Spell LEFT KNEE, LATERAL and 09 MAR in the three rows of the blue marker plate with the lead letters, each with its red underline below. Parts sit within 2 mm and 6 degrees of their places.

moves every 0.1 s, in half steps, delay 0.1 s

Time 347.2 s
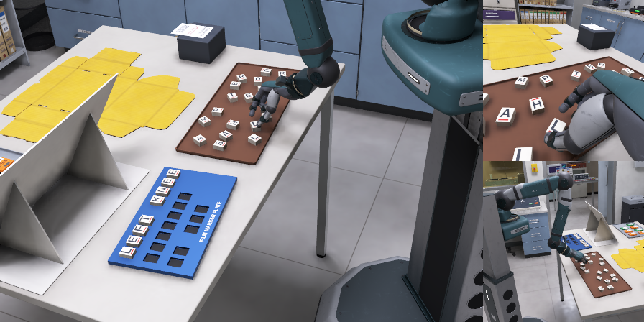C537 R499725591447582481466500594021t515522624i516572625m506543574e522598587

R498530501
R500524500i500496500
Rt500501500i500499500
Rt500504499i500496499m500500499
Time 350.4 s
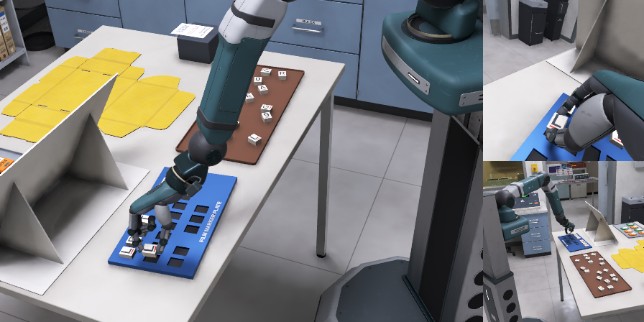C537 R443724476493590458401499514014t515526624i516564625m507545563e513600512

hold
R501502502498502501500m500499502
R501510502490508502500
R502520504485514500500
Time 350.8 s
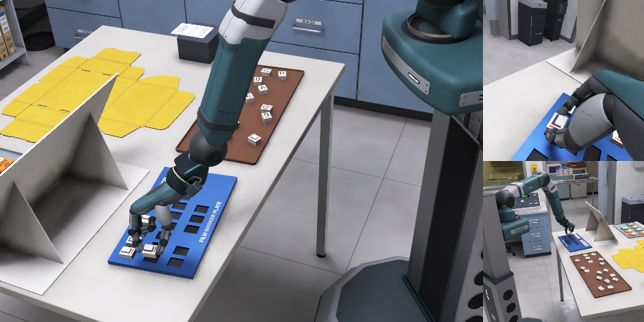C537 R443725476492590457401499515014t515526624i515565625m507544564e513600512

R502518504489512500500
R499510503
R498506501
R500508500500500500500
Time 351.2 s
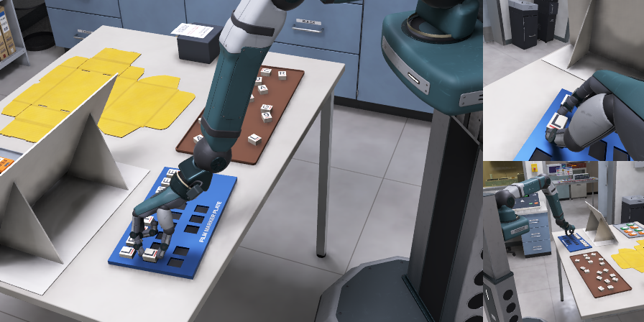C537 R443727476489587451402500521014t515526624i515565625m507544564e513604512

hold
R500502500
Ri501493498
Rt499506499
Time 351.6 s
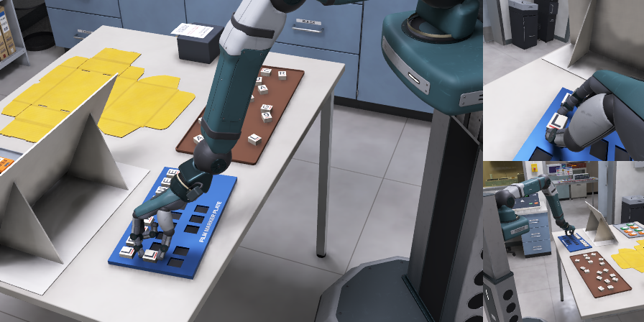C537 R443728476489587451402500521014t516526624i515565625m507544564e513605512

Rt500505499i501495499
Rt500502500i500498500
Rt500499500i500501500
Rt500496500i500503500
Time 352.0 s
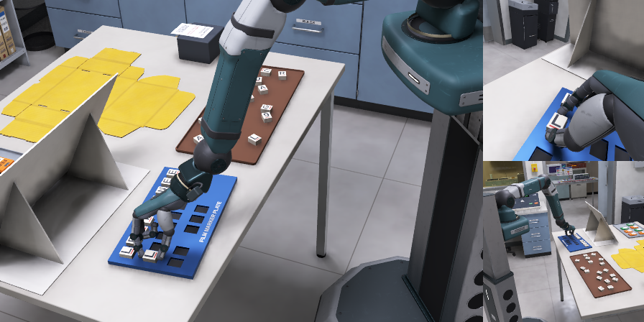C537 R443728476489587451402500521014t516526624i515566626m507544564e513605512

Rt500495500i500505500
hold
Rt500496500
Ri500502500
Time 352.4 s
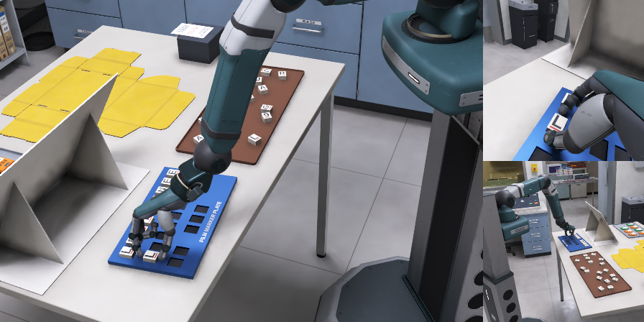C537 R443728476489587451402500521021t516521624i515570626m507544565e513605512

R500498500
R500484500t499498500
R500470504t499501500i500502500m500499502
R503474527500504500500i500501500m500499505
R508486556502508499500t500502500m500500506
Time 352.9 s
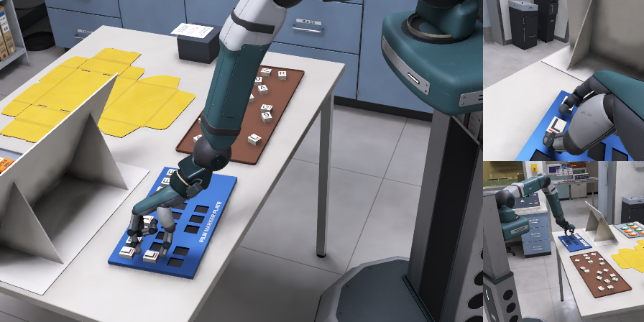C537 R443726476489587451402500521024t516519624i515571625m507544565e513602512

R513494591502512499500m500500506
R515494616502518499500m500500505
R520496627502520499500m500500502
R524500630504520498500m500500502
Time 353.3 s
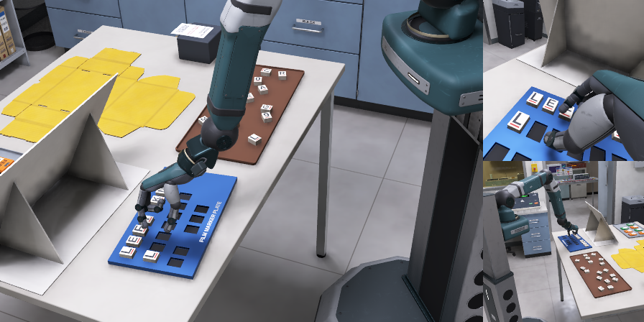C537 R445723494485587454405500531022t515521624i515572625m507543572e512596521

R525502627504520498500
R525500627504520498500
R525500623504520498500
R525500618504520498500
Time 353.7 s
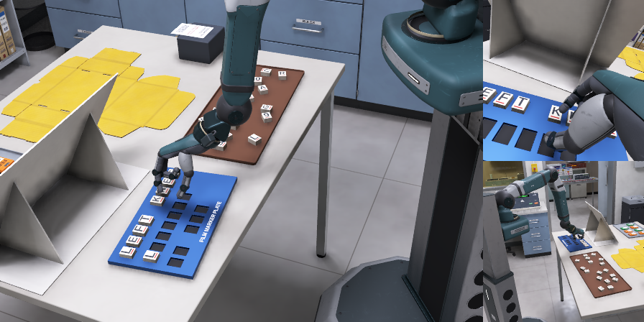C537 R450723522479589459411499545021t515521624i515572625m507543574e510593535

R526500616503520497500
R527500613503520497500
R527500613504520498500
R526500611504520498500
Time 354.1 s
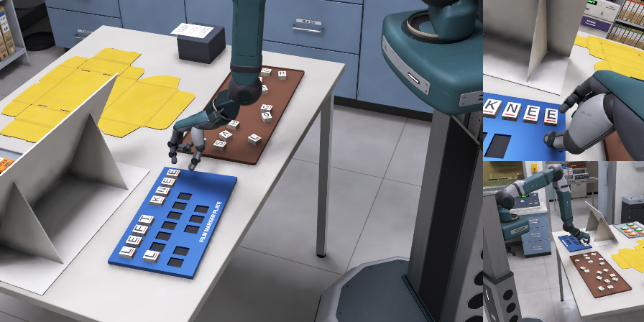C537 R456723546474590464419500558022t515521624i515572625m507543574e511590549

R523502604503520497500
R520504597503518497500
R517508580504514498500
R515512563502512499500
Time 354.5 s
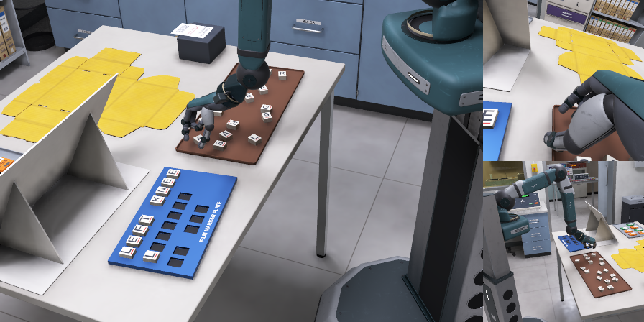C537 R460723566471591469427500568022t515521624i515572625m507543574e513590563

R509510540
R505506522502504499500
hold
R502500504
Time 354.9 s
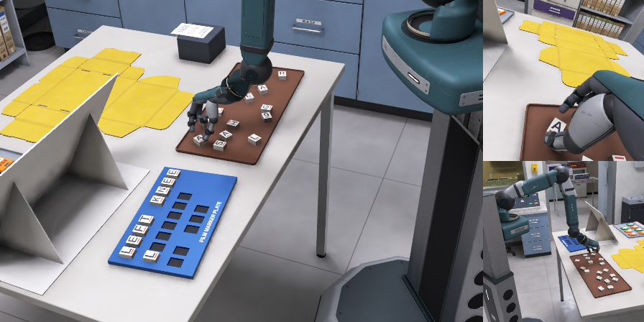C537 R463725578470591473432500573022t515521624i515572625m507543574e514592568

hold
hold
R500518500t500505500i500495500
R500532500t500510500
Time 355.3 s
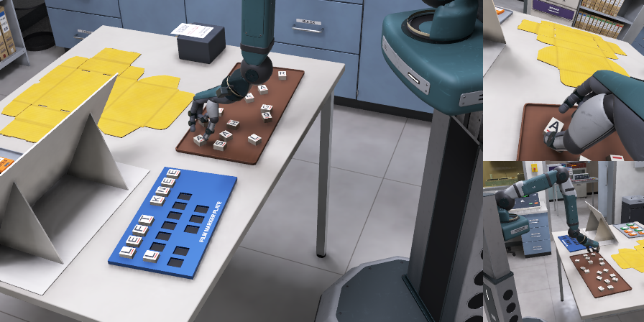C537 R463726578470591473432499573021t515521624i515572626m507543574e514592569

R500522500t500504500i500494500
R500506500t500504500i500494500
Rt500501499i501496499
R502498499t500507498i501493498m500500498
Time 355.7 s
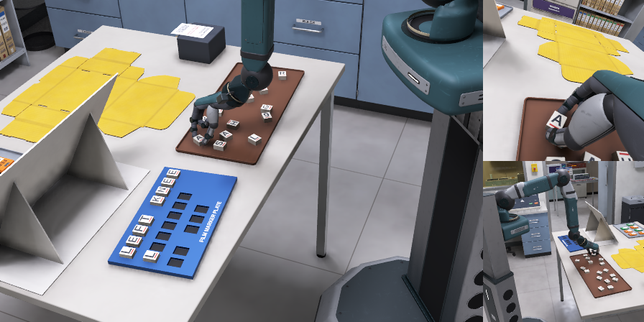C537 R463730578470591473432499573014t515527625i515567626m507543574e513596569

R499478498t501513496i502489496m500500497
R498456496i501489497m500500497
R496462477500496500500t501513497i501488497m500500497
R491482456499490498500m500500497
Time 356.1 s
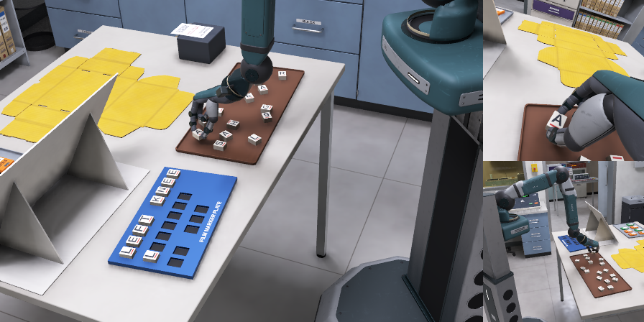C537 R463724577470591473432499573012t515528624i515566625m507543571e515591568

R483494429500484500500m500500497
R479496406500480500500t501512497m500500497
R477496392500476500500
R475498386500476500500m500500497
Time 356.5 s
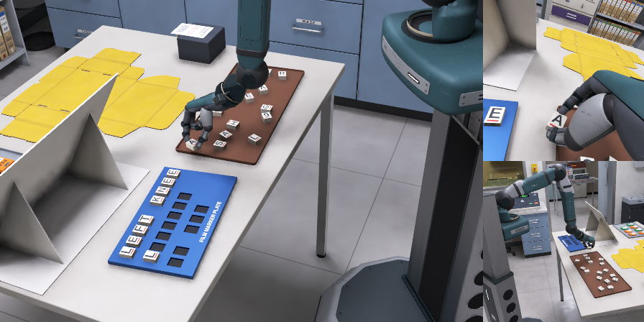C537 R459722561474591469423500564012t515528624i515566625m507544568e513589560

R473500383498476501500
R473500378498476501500m500500497
R474500375500474500500
R474498374500474500500
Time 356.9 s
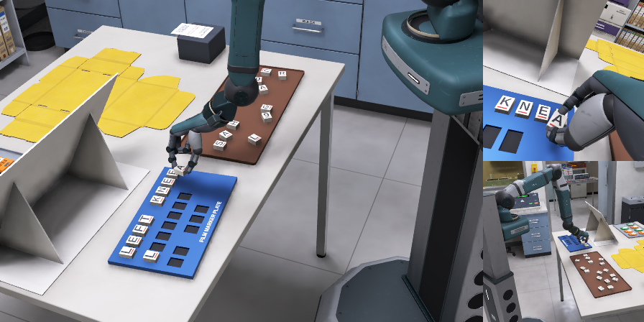C537 R454722535480591464412500548012t515528624i515566625m507544564e511589545

R474498369500474500500m500501499
R475500367498476501500
R477502368498476501500
R482504372500478500500
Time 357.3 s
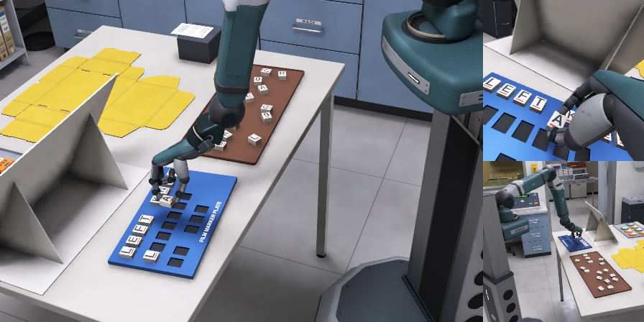C537 R449722508487591461405500531012t515528624i515566625m507544563e511592529

R485506390500482500500
R490512415498486501500
R493510446498492501500
R498506470500496500500
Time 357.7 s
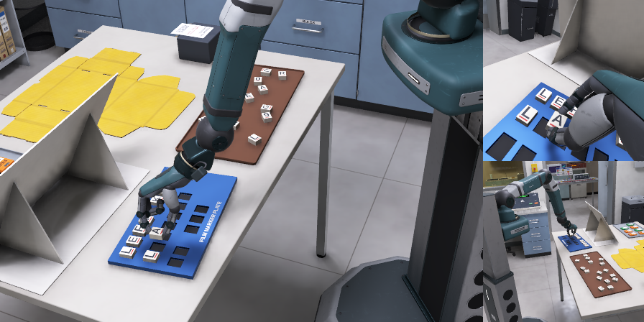C537 R446724486492591460402500518012t515528624i515566625m507544563e512596517

R499502487500498500500
R500500496
hold
hold
R503508501495504502500
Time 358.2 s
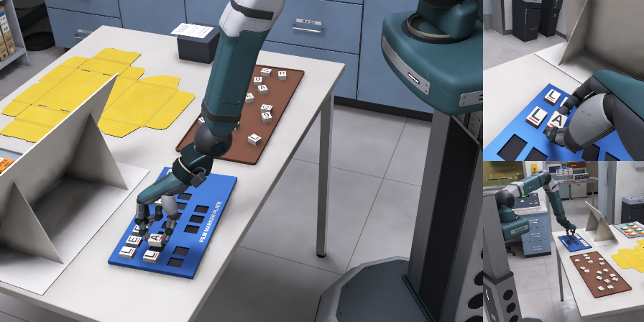C537 R445725484493591460401500517012t515528624i515566625m507544563e513598515

R503514501492508501500
R503514501494506501500
R500508500
R500508500
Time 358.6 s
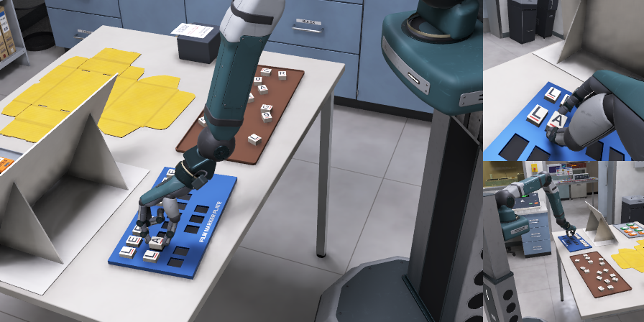C537 R446727484491589456402500521012t515528624i515566625m507544563e512600515

R501508502
R501506502
hold
hold
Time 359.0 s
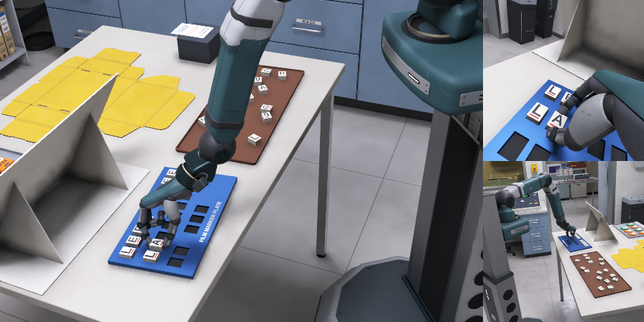C537 R446728484490589456402500521012t515528624i515566625m507544563e512602515

Rt501509498i502491498
Rt500503499i500497499
Rt500499500i500501500
Rt500497500i500503500
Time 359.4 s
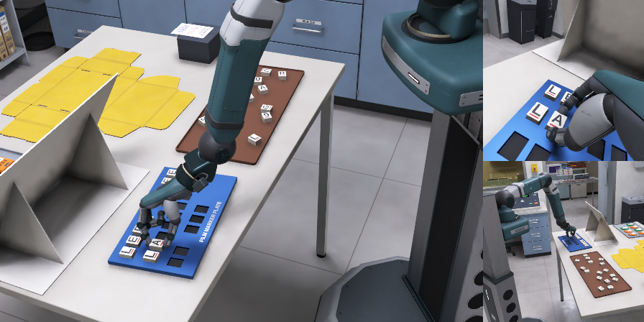C537 R446728484490589456402500521013t515528624i515567625m507544563e512602515

Rt500495500i500504500
Rt500496500
Ri500503500
Rt500498500
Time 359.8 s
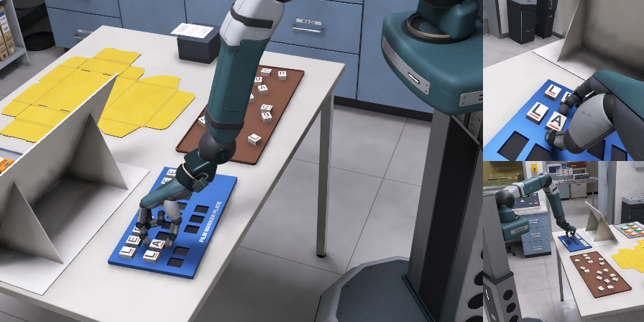C537 R446728484490589456402500521020t515523624i515571625m507544563e512602515

R500498500i500502500
R500484500
R500468504m500499503
R505472531500504500500m500500506
R510486561502510499500m500499507
